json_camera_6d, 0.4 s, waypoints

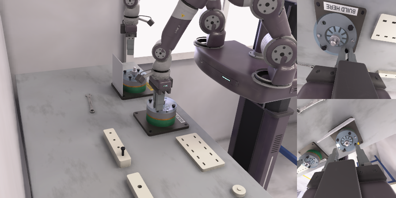R -83 -224 1407, -6 88 47, -8 -48 87, 56. L 36 26 1178, -5 88 47, 37 46 -81, 12. Base. Camera 1527, 6 -88 -47
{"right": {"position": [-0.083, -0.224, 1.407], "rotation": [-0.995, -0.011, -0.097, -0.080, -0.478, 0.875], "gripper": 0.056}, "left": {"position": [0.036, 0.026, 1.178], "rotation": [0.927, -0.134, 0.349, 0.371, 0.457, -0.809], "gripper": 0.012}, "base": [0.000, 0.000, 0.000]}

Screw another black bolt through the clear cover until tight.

{"right": {"position": [-0.083, -0.224, 1.407], "rotation": [-0.994, -0.007, -0.108, -0.091, -0.478, 0.874], "gripper": 0.056}, "left": {"position": [0.037, 0.026, 1.178], "rotation": [0.960, -0.089, 0.266, 0.276, 0.466, -0.840], "gripper": 0.000}, "base": [0.000, 0.000, 0.000]}
